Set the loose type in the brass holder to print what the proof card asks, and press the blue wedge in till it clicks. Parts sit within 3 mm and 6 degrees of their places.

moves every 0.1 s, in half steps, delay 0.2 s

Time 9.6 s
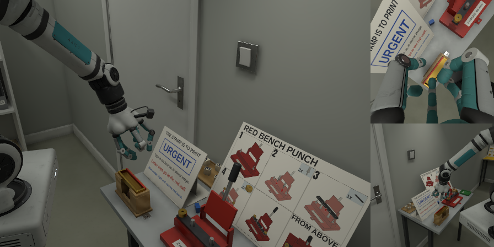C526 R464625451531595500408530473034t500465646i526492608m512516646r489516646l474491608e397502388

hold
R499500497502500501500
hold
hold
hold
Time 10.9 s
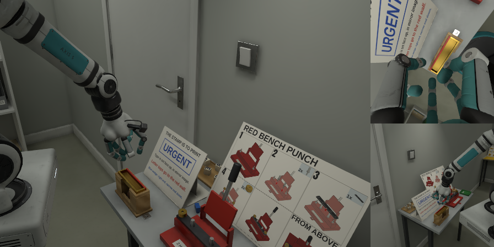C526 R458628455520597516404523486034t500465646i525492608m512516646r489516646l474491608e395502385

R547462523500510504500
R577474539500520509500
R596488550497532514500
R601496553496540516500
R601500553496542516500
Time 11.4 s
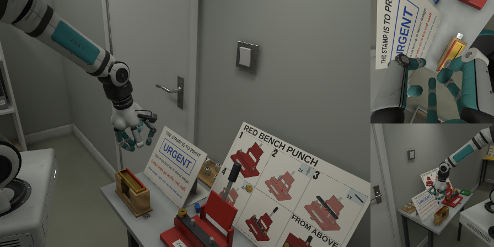C526 R468621460518597514402519493034t500465646i526492608m512516646r489516646l474491608e400502390

R599498552496542516500
R599498552495542513500
R599498552494540511500
R599498549494534511500
R596496545496528507500
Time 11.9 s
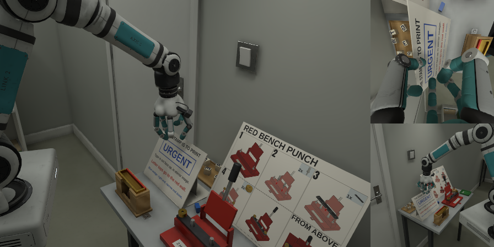C526 R492621473507600506404505528034t500465646i526492608m512516646r489516646l474491608e424511411

R582496538498518504500
R562496529
R534498514501502498500
hold
R499496497
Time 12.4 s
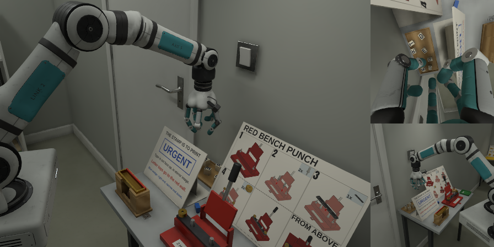C526 R519621487499600500414499551034t500465646i525492608m512516646r488516646l474491608e444527425

hold
Rt500488500m497496500r503496500
Rt500486501
Rt500486501m497496500r503496500
Rt500485500m497495499r503496499
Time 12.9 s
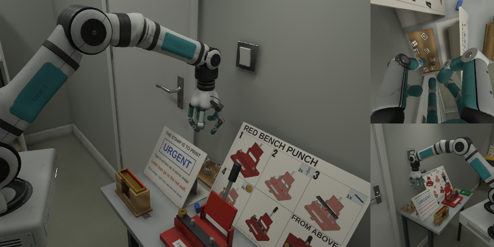C526 R520621487500600500414500551034t500463646i525492608m511516647r489516646l474491608e444528425

Rt500488499m496495498r504495499
Rm496494498r504495498
Rt500497500m496494497r504494498
Rm495494497r505494497
Rm495494497r505494496
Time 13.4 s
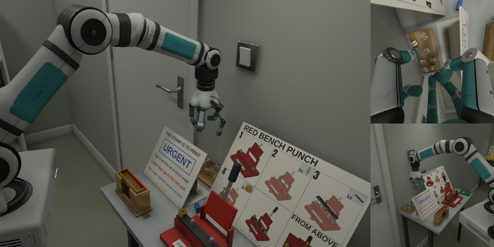C526 R520621487500600500414500551039t500442647i525492608m507510646r493510646l474491608e444528425

Rm494495496r506495496
Rm494496497
hold
hold
hold
hold
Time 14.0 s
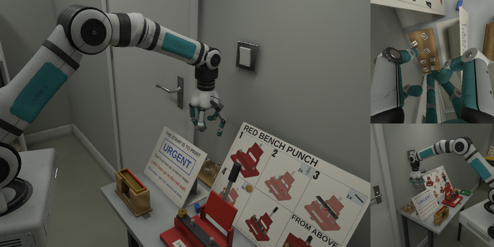C526 R520621487500600500414500551032t500441647i525492608m506502644r494502644l474491608e444528425

R496496498
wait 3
R493476496500504500500
R489448496498510499500
R489420496500528496500
R495406502501550494500
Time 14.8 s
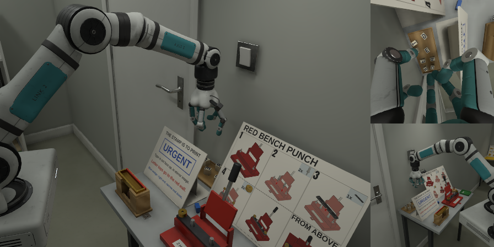C526 R520619487500600500415500553032t500441647i526492608m506502644r494502644l474491608e444527425

R513412514502572492500
R531438526503586490500
R535502528506590489500
R531564523508590489500
R520594513508590489500
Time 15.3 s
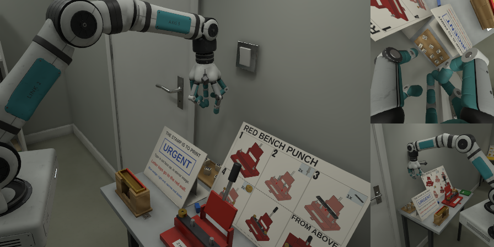C526 R521599489506600500446503584032t500441647i525492608m506502644r494502643l474491608e441525424

R512598507511590488500
R506598501514590487500
R504598500517588486500
R503598499518586487500
R501598498518584487500
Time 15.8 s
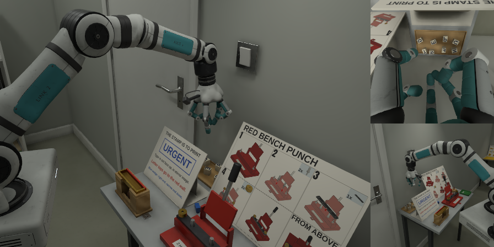C526 R528621494517599498537496593032t500441647i525492608m506502644r494502643l474491608e444531430

R501596498517574489500
R501594498515560492500
R501578498510538494500
R499556497505516496500
R499528497
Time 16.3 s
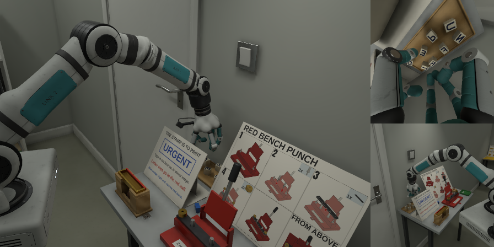C526 R529649495525597498587478544032t500441647i525492608m506502644r494502643l474491608e448539435

R499508497
hold
hold
R499512497
R499528497502502501500
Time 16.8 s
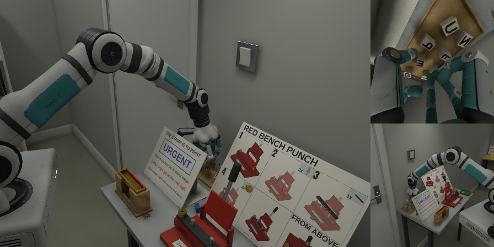C526 R529657495527596498590476537032t500441647i525492608m506502644r494502643l474491608e449542437

R500534496
R498526495
R492514493
R487504491
R486498488
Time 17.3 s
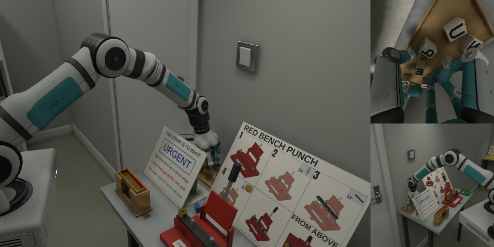C526 R529664494526596498590476536032t500441647i525492608m506502644r494502643l474491608e451546438

R486498488t500499499
R486498488
R486498488t500497499
R490496493t500497500
R496498495
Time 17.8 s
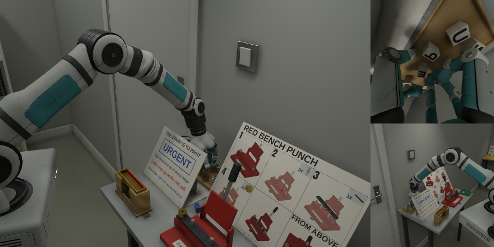C526 R526664492526596498590476536031t500442646i525492608m506502644r494502643l474491608e450543437

Rt500498501
hold
R499494497t500500502
R504478500495496504500
R511456504492486511500t500501501
R519434508483468523500t500501500
R521420507478448529500t500500499
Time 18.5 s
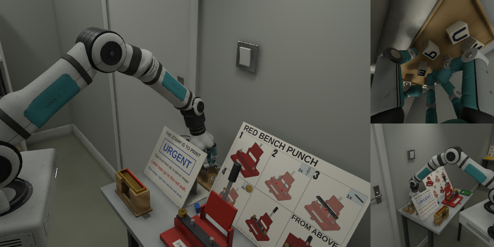C526 R526663491525597497590478537032t500440648i525492608m506502644r494502643l474491608e449542436

R511424501480430521500
R498436492483418511500
R492446486483414507500
R492454485483416507500
R494462485483416507500
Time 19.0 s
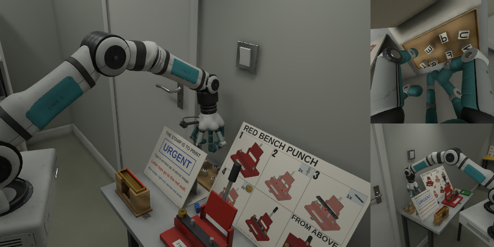C526 R529645492512599489560502580032t500441647i525492608m506502644r494502643l474491608e451543436

R496466486482416508500
R492474485482416508500
R490482481482416508500
R489492478482416508500
R494502478482416508500
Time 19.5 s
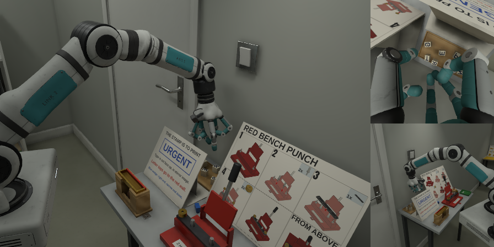C526 R527635488516597483483519597032t500441647i525492608m506502644r494502643l474491608e447537434

R496514482481416506500
R501524485481418506500
R506532489479418505500
R509534491479418505500
R511538492477418505500
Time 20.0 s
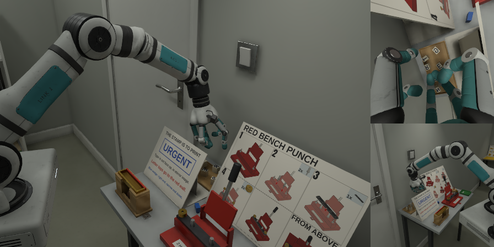C526 R526637484523596482419529550032t500441647i525492608m506502644r494502643l474491608e445533432

R511538492475418505500
R511540492475418505500
R508538493476420503500
R506538489475424500500
R503532490477430497500
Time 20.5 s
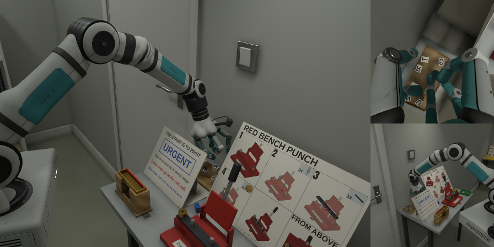C526 R530648482533593482408527471032t500441647i525492608m506502644r494502643l474491608e446536433

R499524490483446498500
R496516491489462496500
R497506494495480497500
R497500496
hold
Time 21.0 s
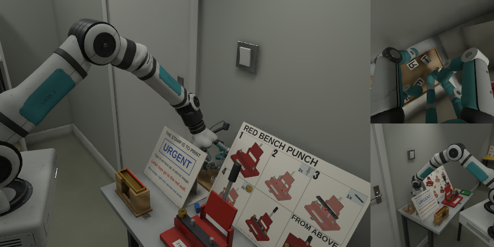C526 R531657480543589487440517422032t500441647i525492608m506502644r494502643l474491608e446536434

hold
R509506496
R518514496
R515510497500502500500
hold
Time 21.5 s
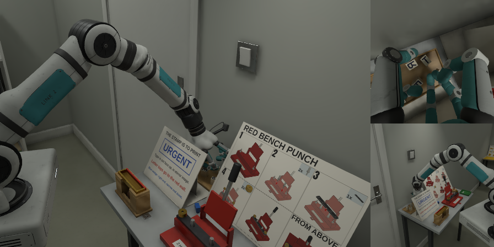C526 R532658480543589487442517420032t500441647i525492608m506502644r494502643l474491608e447537434

hold
hold
Rt500510500
Rt500512500
hold
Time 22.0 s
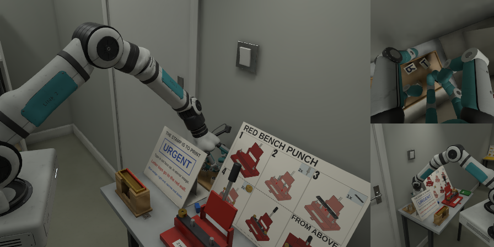C526 R534659480543589487441517421032t500441647i525492608m506502644r494502643l474491608e448539434

hold
hold
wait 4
R505512496501496498500
R510528494501494498500
R508534493500494500500
